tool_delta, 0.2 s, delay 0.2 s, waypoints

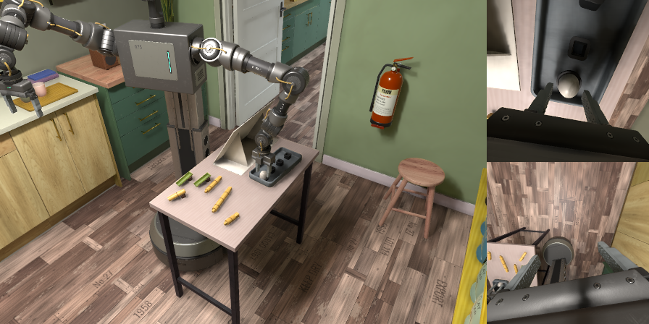R -821 618 1158, 0 100 0, -96 0 28, 110. L 87 1085 1368, 0 100 0, 78 0 -62, 55. Base. Camera 1134, -1 60 80, 100 1 0

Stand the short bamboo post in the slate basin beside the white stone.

R500501500 L465498474500500500500 B500500500
